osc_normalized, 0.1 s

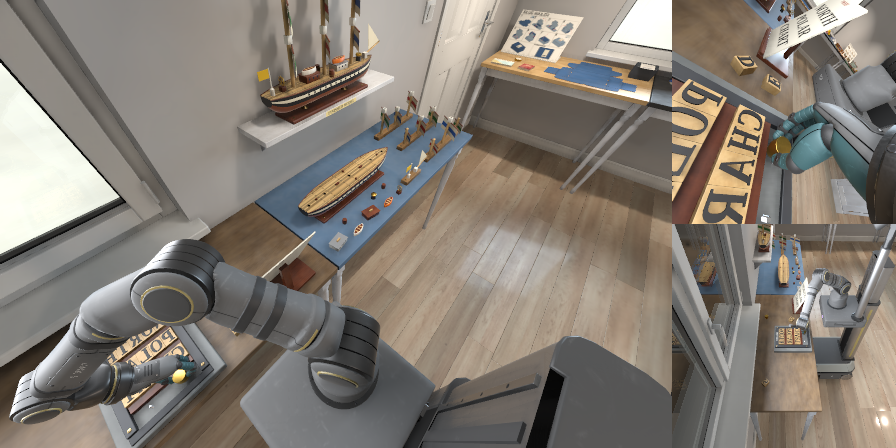R 331 251 45, 0 0 -100, -39 -92 0, 18, tips 6 24 103, 21 51 104, 5 58 105. Base. Head -48 50. Camera -8 102 697, 43 -49 -76, -75 -67 0

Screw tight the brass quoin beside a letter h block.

[0.000, 0.000, 0.000, -0.003, -0.003, -0.002, 1.00, 0.005, -0.007, 0.001, -0.001, 0.007, 0.001, 0.000, 0.000, 0.000, 0.000, 0.000, 0.000, 0.000, 0.000]
